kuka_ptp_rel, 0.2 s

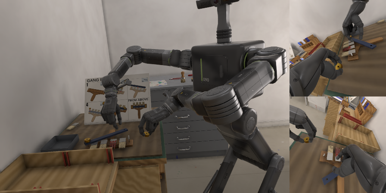R joints 109 58 -124 99 113 -40 -9, 468 -241 98, -20 7 -98, 75 66 -10, 16, tips 14 25 124, 15 69 125, 7 44 74, -10 40 66, -22 39 59. L joints 78 10 -104 118 14 -88 111, 393 -104 79, 28 -25 -93, -94 12 -32, 17, tips 16 -30 124, 24 -60 125, 5 -63 126, -10 -43 56, -22 -42 51. Torso joints 329. Base. Camera 822 660 473, -48 -84 -25, -85 52 -10

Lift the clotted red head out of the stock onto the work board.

R: PTP_REL {A1 -0.80, A2 0.22, A3 1.87, A4 2.99, A5 -12.95, A6 1.18, A7 18.30}
R: GRIP(15.6)
L: PTP_REL {A1 -0.05, A2 0.02, A3 -0.04, A4 -0.03, A5 -0.06, A6 0.05, A7 0.01}
L: GRIP(1.7)
